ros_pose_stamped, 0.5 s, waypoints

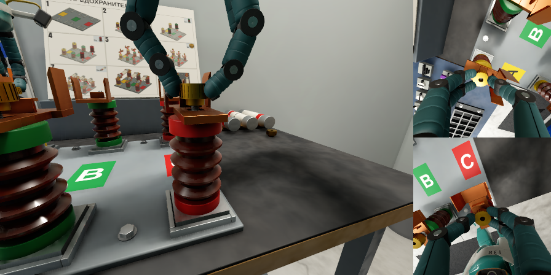R 326 -105 149, 2 0 -100, -48 -88 -1, 18, tips 0 -19 146, 12 15 147, -12 18 147. L 620 136 151, -1 1 -100, -98 -17 1, 18, tips 0 18 146, 12 -18 147, -12 -18 146. Base. Camera 180 -43 143, 85 -44 -29, -46 -89 0
right_pose: {position: {x: 0.3259, y: -0.1052, z: 0.1493}, orientation: {x: -0.969, y: 0.249, z: -0.011, w: 0.001}}
right_gripper: {position: 0.0184}
right_thumb: {thumb_x: 0.0000, thumb_y: -0.0190, thumb_z: 0.1455}
right_index: {index_x: 0.0115, index_y: 0.0155, index_z: 0.1466}
right_middle: {middle_x: -0.0115, middle_y: 0.0175, middle_z: 0.1467}
left_pose: {position: {x: 0.6195, y: 0.1363, z: 0.1514}, orientation: {x: 0.766, y: -0.642, z: -0.006, w: 0.001}}
left_gripper: {position: 0.0181}
left_thumb: {thumb_x: 0.0000, thumb_y: 0.0176, thumb_z: 0.1455}
left_index: {index_x: 0.0115, index_y: -0.0176, index_z: 0.1466}
left_middle: {middle_x: -0.0115, middle_y: -0.0177, middle_z: 0.1459}
base: {forward: 0.0000, left: 0.0000, turn_left: 0.000}

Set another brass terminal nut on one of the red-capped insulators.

right_pose: {position: {x: 0.3263, y: -0.1050, z: 0.1508}, orientation: {x: -0.665, y: 0.747, z: -0.008, w: 0.007}}
right_gripper: {position: 0.0006}
right_thumb: {thumb_x: 0.0000, thumb_y: -0.0093, thumb_z: 0.1423}
right_index: {index_x: 0.0115, index_y: 0.0088, index_z: 0.1445}
right_middle: {middle_x: -0.0115, middle_y: 0.0097, middle_z: 0.1446}
left_pose: {position: {x: 0.6200, y: 0.1360, z: 0.1558}, orientation: {x: 0.745, y: -0.667, z: -0.007, w: 0.001}}
left_gripper: {position: 0.0232}
left_thumb: {thumb_x: 0.0000, thumb_y: 0.0212, thumb_z: 0.1459}
left_index: {index_x: 0.0115, index_y: -0.0210, index_z: 0.1467}
left_middle: {middle_x: -0.0115, middle_y: -0.0210, middle_z: 0.1462}
base: {forward: 0.0001, left: 0.0001, turn_left: 0.000}
